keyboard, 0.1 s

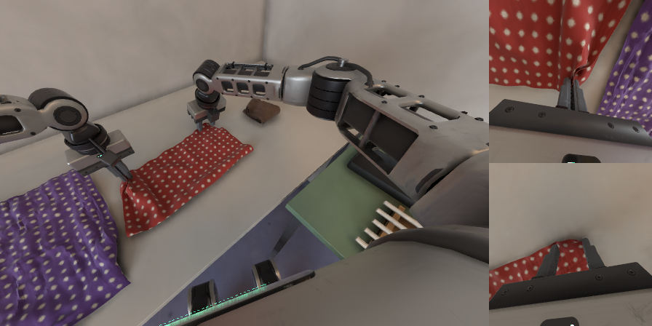R -138 389 486, -24 93 28, 77 0 64, 44. L -327 383 260, 0 100 0, -77 0 -64, 3. Base. Head -17 52. Camera 1213, 0 78 62, 100 0 0

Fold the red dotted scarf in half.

R> f3
